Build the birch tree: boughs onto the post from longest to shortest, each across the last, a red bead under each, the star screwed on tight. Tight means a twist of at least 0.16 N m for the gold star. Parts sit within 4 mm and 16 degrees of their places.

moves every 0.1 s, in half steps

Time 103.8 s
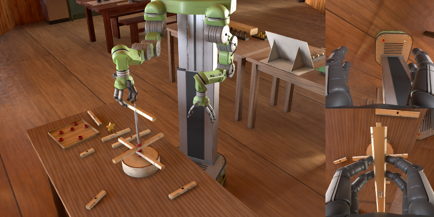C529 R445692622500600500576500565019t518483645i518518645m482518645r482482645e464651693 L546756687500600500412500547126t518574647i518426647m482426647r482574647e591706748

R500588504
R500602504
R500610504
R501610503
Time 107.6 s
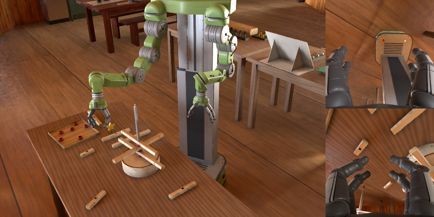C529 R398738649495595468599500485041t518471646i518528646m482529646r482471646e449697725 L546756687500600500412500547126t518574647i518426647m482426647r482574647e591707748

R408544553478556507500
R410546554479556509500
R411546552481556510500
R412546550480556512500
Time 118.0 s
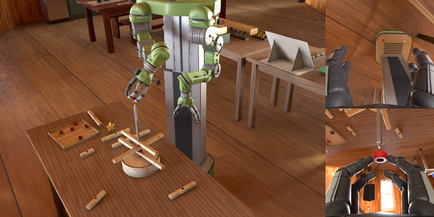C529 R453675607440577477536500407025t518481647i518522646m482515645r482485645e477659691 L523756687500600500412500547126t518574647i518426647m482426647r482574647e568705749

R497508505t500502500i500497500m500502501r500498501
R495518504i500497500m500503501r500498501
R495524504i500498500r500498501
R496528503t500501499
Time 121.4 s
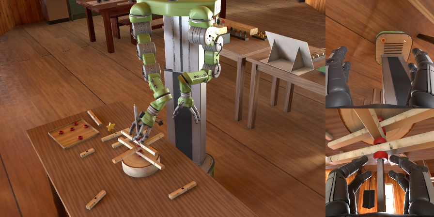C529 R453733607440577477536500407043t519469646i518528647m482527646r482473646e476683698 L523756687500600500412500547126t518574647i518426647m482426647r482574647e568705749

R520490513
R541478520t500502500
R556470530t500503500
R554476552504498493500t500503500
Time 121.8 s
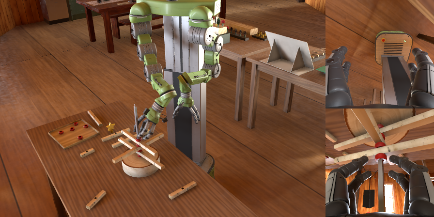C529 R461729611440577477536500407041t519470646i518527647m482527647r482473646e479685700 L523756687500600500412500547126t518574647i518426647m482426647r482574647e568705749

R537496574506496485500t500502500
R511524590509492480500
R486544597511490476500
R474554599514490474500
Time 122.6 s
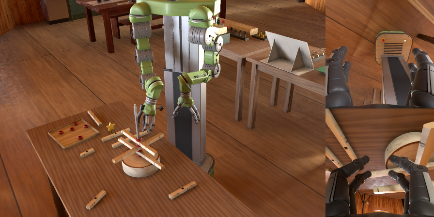C529 R460745648471594483548499412039t519472646i518527647m482527647r482473646e468712730 L523756687500600500412500547126t518574647i518426647m482426647r482574647e568706749

R476556600516490475500
R475558598516490475500
R476558596518490475500
R478552588517492477500
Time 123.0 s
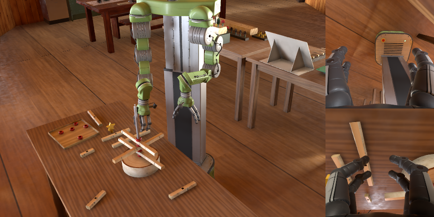C529 R456757668489599492554499416039t519472646i518527647m482527647r482473646e462718746 L523756688500600500412500547126t518574647i518426647m482426647r482574647e568706749

R481542574515494481500
R488530552509496487500
R494520533506496492500
R496508516
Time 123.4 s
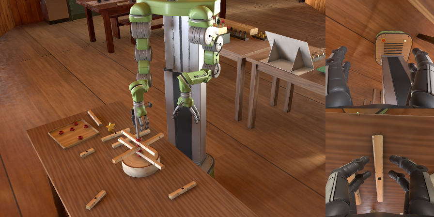C529 R453763680500600499557499418039t519472646i518527647m482527647r482473646e460720754 L523756688500600500412500547126t518574647i518426647m482426647r482574647e568706749

hold
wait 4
R500500500
hold
hold
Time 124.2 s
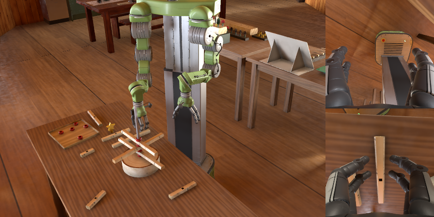C529 R453764680500600500558500418039t519472646i518527647m482527647r482473646e460720754 L523756688500600500412500547126t518574647i518426647m482426647r482574647e568706749

R502500501
hold
R502502501
R500510500
R502522501
R501538503
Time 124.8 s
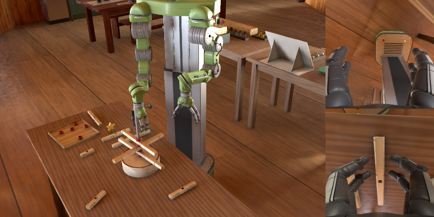C529 R454766680500600500558500418039t519472646i518527647m482527647r482473646e460721755 L523756688500600500412500547126t518574647i518426647m482426647r482574647e568706749

R501548503
R500542500
R500528500
R500512500
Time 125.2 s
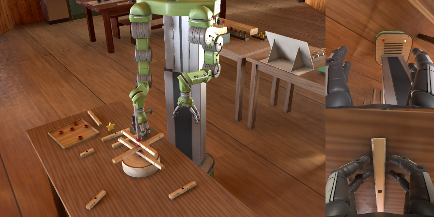C529 R454775680500600500558500418039t519472646i518527647m482527647r482473646e461722756 L523756688500600500412500547126t518574647i518426647m482426647r482574647e568706749

R501504503
hold
hold
Rt500502500i500497500m500497500r500502500
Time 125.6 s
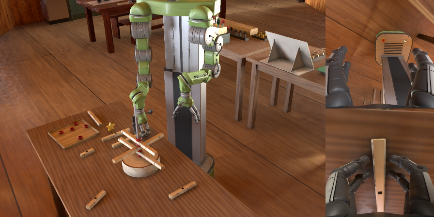C529 R454775680500600500558500418039t519472646i518527647m482527647r482473646e461722756 L523756688500600500412500547126t518574647i518426647m482426647r482574647e568706749

Rt500508500i500492500m500492500r500508500
Rt500506500i500495500m500495500r500505500
Rt500507498i500490497m500490497r500510497
Rt500515495i500478492m500478492r500522492
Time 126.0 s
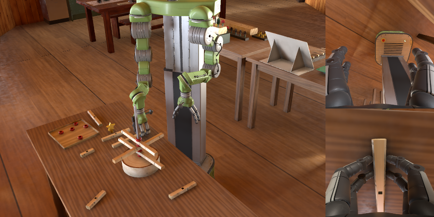C529 R454775680500600500558500418023t519480646i518519645m482519646r482480645e461722756 L523756688500600500412500547126t518574647i518426647m482426647r482574647e568706749

Rt500523490i500467484m500468484r500532484
Rt500522490i500468484m500468484r500533484
R500488500
R500474500
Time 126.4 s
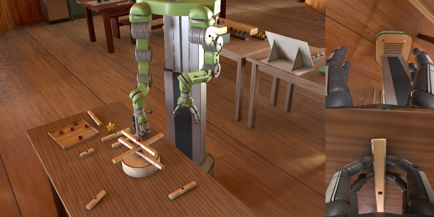C529 R454774680500600500558500418020t519482645i518517645m482517645r482482645e461722756 L523756688500600500412500547126t518574647i518426647m482426647r482574647e568706749

R492452498
R482434495
R467416485
R456406476
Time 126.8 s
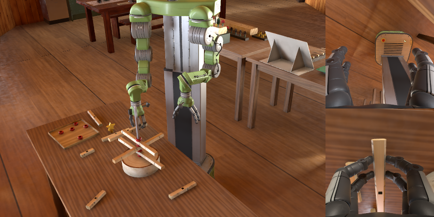C529 R449759678500600499558499418020t519482645i518517645m482517645r482482645e460720752 L523756688500600500412500547126t518574647i518426647m482426647r482574647e568706749

R456400467
R463398464
R472396460
R482396458
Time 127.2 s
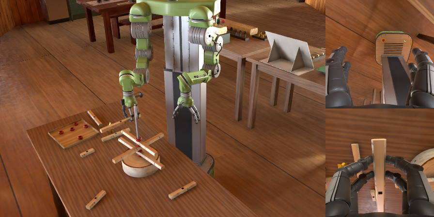C529 R442739670500600500558500418020t519482645i518517645m482517645r482482645e456707742 L523756687500600500412500547126t518574647i518426647m482426647r482574647e568706749

R494394452500498500500
R505396448
R516400445499498502500
R526404443
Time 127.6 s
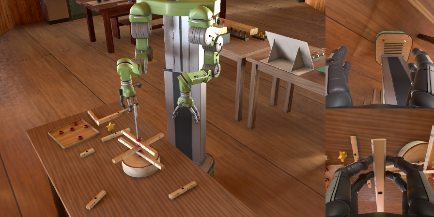C529 R443718659500600500559500419020t519482645i518517645m482517645r482482645e455686731 L523756688500600500412500547126t518574647i518426647m482426647r482574647e568706749

R537408440497498501500
R546412440
R550416441
R555420441500498500500e519410447 Le500502500
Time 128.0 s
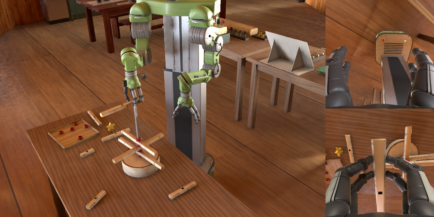C529 R453701646500600500559500420020t519482645i518517645m482517645r482482645e458668719 L523756688500600500412500547126t518574647i518426647m482426647r482574647e568706749

R557422440
R557422440497498501500
R555426439497498501500
R559426436496496498500
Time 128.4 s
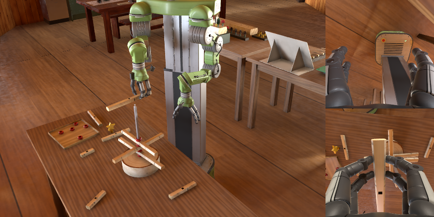C529 R465685633499600501561501421020t519482645i518517645m482517645r482482645e463651707 L523756687500600500412500547126t518574647i518426647m482426647r482574647e568706749

R561430433496496498500
R561442433497496501500
R555472441497494501500
R545504454496494498500
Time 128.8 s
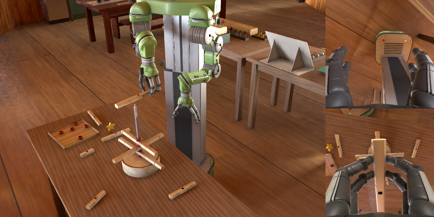C529 R477676620499600501564502423020t519482645i518517645m482517645r482482645e469638693 L523756687500600500412500547126t518574647i518426647m482426647r482574647e568706749

R525524475496496498500
R506524492
R497518501496498500500
hold
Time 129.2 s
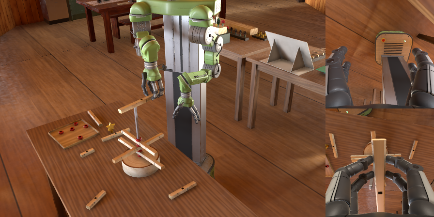C529 R479680617500600500565500424020t519482645i518517645m482517645r482482645e471642690 L523756687500600500412500547126t518574647i518426647m482426647r482574647e568706749

hold
hold
hold
hold
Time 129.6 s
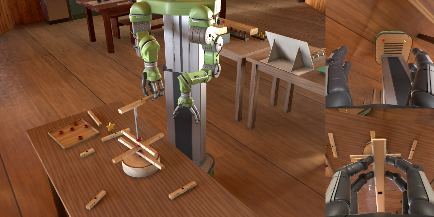C529 R479680617500600499565500424020t519482645i518517645m482517645r482482645e471643690 L523756687500600500412500547126t518574647i518426647m482426647r482574647e568706749

R497498505500500500500
hold
hold
hold
hold
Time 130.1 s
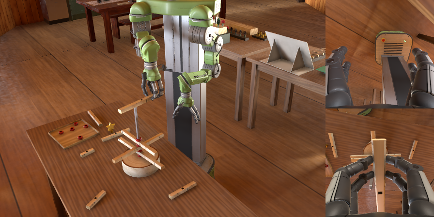C529 R479680617500600500565500424020t519482645i518517645m482517645r482482645e471643690 L523756687500600500412500547126t518574647i518426647m482426647r482574647e568706749

R492498507
R481500510
R465500515i500470485r500532483
R455500517
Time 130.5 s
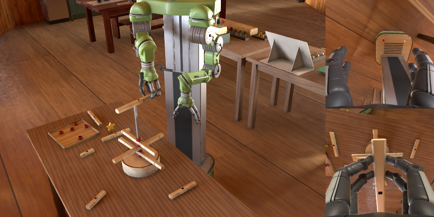C529 R474681619500600499565499424020t519482645i518517645m482517645r482482645e469644691 L523756687500600500412500547126t518574647i518426647m482426647r482574647e568706749

R462504516
R477512513
R492520507502498501500
R498524504
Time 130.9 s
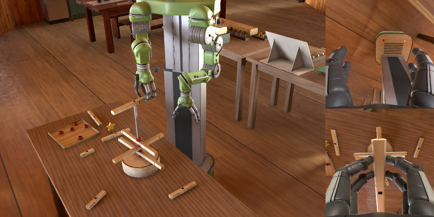C529 R470684620500600500566500425020t519482645i518517645m482517645r482482645e466647693 L523756688500600500412500547126t518574647i518426647m482426647r482574647e568706749

R499522502e499510502 Le498502499
R498516504e499508502
R498508504e500504500
hold
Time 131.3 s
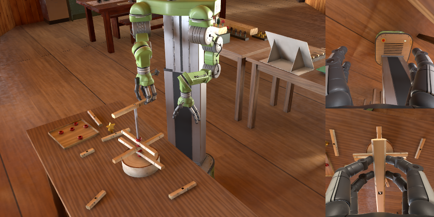C529 R470687620500600500566500425020t519482645i518517645m482517645r482482645e466649693 L523756687500600500412500547126t518574647i518426647m482426647r482574647e568706749

R500498504
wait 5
R500496504
hold
hold
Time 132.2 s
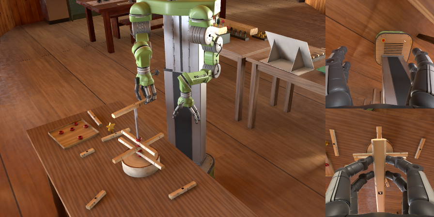C529 R470687620500600500566500425020t519482645i518517645m482517645r482482645e466649693 L523756687500600500412500547126t518574647i518426647m482426647r482574647e568706749

hold
R500508504
R500524504
R500550504e500534504
R500574504e498546508
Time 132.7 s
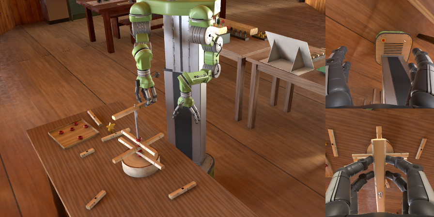C529 R470692620500600500566500425020t519482645i518517645m482517645r482482645e466652694 L523756687500600500412500547126t518574647i518426647m482426647r482574647e568706749

R500596504
R500608504
R500614504
R500610504
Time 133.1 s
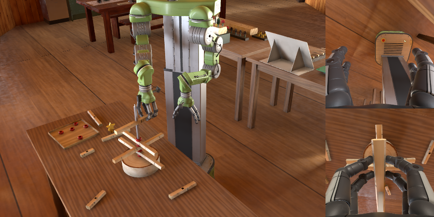C529 R470714620499600501566501425020t519482645i518517645m482517645r482482645e466667696 L523756687500600500412500547126t518574647i518426647m482426647r482574647e568706749

R500594504
R500576504
R500550504
R500532504
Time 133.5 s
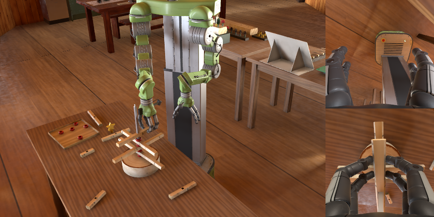C529 R470730620499600500566501425020t519482645i518517645m482518645r482482645e466675697 L523756687500600500412500547126t518574647i518426647m482426647r482574647e568706749

R500514504498502499500
hold
hold
R500500504t500516493i500477490m500475489r500525489
Rt500506498i500492497m500491497r500509497
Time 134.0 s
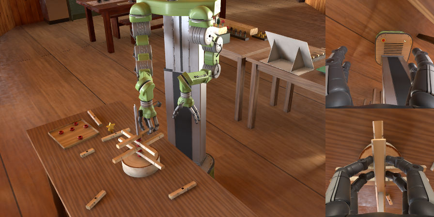C529 R470732620500600500565500424020t519482645i518518645m482518645r482482645e466677697 L523756687500600500412500547126t518574647i518426647m482426647r482574647e568706749

R500502504t500499500i500501500m500501500r500499500
Rt500499500i500501500m500501500r500499500
Rt500498500i500501500m500501500r500499500
Rt500498500i500501500m500501500r500498500
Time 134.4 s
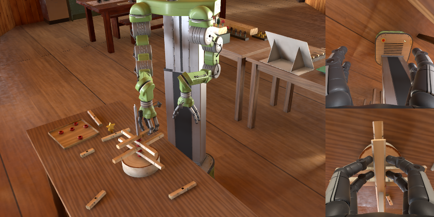C529 R470732620500600500565500424025t518479645i518520645m482520646r482480645e466677697 L523756687500600500412500547126t518574647i518426647m482426647r482574647e568706749

Rt500494500i500506500m500506500r500494500
Rt500493501i500508501m500508501r500492501
hold
hold
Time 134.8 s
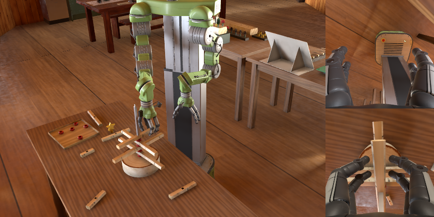C529 R470732620500600500565500424039t518472646i518527646m482527646r482472646e466677697 L523756687500600500412500547126t518574647i518426647m482426647r482574647e568706749

R499496502i500502500
R500486504t500499500m500501500
R503472506i500501500r500499500
R511454517
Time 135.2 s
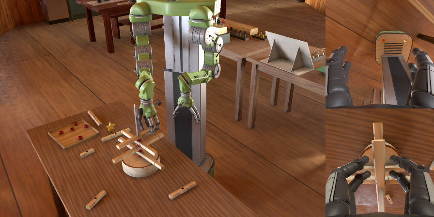C529 R470729621500600500565500424041t518471646i518528646m482529647r482472646e466676697 L523756687500600500412500547126t518574647i518426647m482426647r482574647e568706749

R512444532499502502500
R482458554495508504500
R443480569494514508500
R415500577494518511500
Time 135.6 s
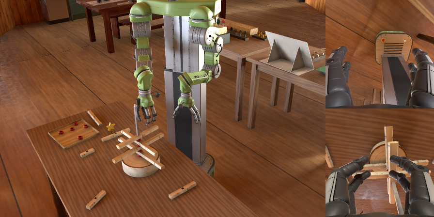C529 R464722631496600495560499420041t518471646i518529646m482529647r482471646e465681706 L523756688500600500412500547126t518574647i518426647m482426647r482574647e568706749

R406506574494520511500
R404514573496520512500
R406516570495520513500
R408518571497520514500
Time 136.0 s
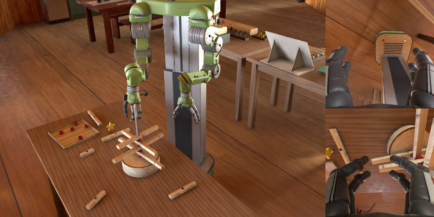C529 R445724646487599491548499412041t518471646i518529646m482529647r482471646e459690721 L523756688500600500412500547126t518574647i518426647m482426647r482574647e568706749

R408520571497520514500
R408522571497520514500
R408526571495520513500
R409526569497520514500
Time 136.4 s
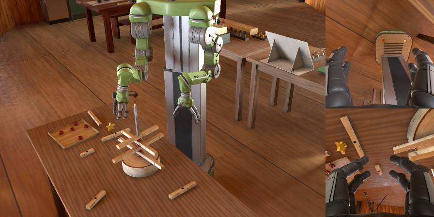C529 R426729660478597490536499407041t518471646i518529646m482529647r482471646e455698733 L523756688500600500412500547126t518574647i518426647m482426647r482574647e568706749

R408530571497520514500e491530554
R409532569497518514500e493526555
R411534568497518514500 Le502494501
R412532566498520517500
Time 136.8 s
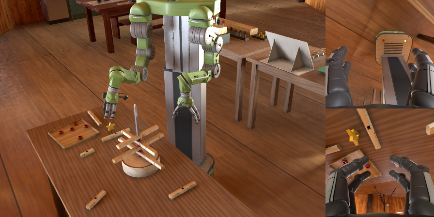C529 R407735673467594491523499403041t518471646i518529646m482529647r482471646e453704745 L523756688500600500412500547126t518574647i518426647m482426647r482574647e568706749

R411534568498520517500
R412534566499520515500
R411534568499520515500
R412534566499520515500
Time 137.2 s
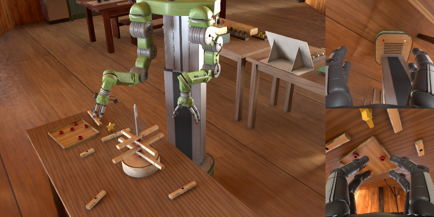C529 R388742687457590496509500400041t518471646i518529646m482529647r482471646e452709752 L523756688500600500412500547126t518574647i518426647m482426647r482574647e568706749

R412536566500518516500
R412534566500518516500
R412534566500520516500
R412534566500520516500
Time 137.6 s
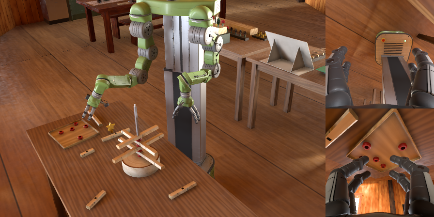C529 R369749701448585502496500400041t518471646i518529646m482529647r482471646e451713756 L523756688500600500412500547126t518574647i518426647m482426647r482574647e568706749

R412534566500520516500
R412534566501518514500
R414532563501518514500
R421530558501516514500
